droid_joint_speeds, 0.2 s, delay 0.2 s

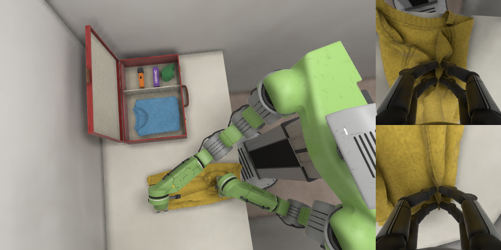R joints -17 15 26 59 154 108 86, 582 -2 27, 14 20 -97, 20 95 22, 0, tips 18 -9 144, 18 7 144, -18 8 144, -18 -8 144. L joints -44 -34 42 101 120 143 61, 276 34 31, 2 7 -100, 25 97 7, 1, tips 19 10 145, 18 -7 143, -18 -8 144, -18 8 144. Torso joints 749. Base. Camera 403 -88 1257, -6 -18 -98, -93 36 -1

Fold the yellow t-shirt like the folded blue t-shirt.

[-0.02, 0.03, 0.15, -0.02, -0.22, 0.35, -0.13, 0.87, 0.005, -0.033, 0.010, 0.000, 0.051, 0.020, 0.000, 0.056, 0.015, 0.000, -0.051, 0.011, 0.01, -0.14, 0.34, -0.05, -0.27, 0.33, -0.28, 0.87, 0.000, 0.028, 0.013, 0.000, -0.047, 0.014, 0.000, -0.047, 0.017, 0.000, 0.047, 0.013, 0.000, 0.000, 0.000, 0.00]
